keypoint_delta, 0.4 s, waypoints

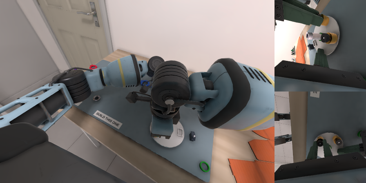R 65 358 160, 0 100 0, 14 0 99, 19. L 138 380 221, 32 56 -76, -22 83 52, 0. Base. Head 22 47. Camera 413, 0 73 68, 100 0 0

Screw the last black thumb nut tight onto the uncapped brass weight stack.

R500501501479500525520500474 L500501500500505503502498498 B500500500 E499500
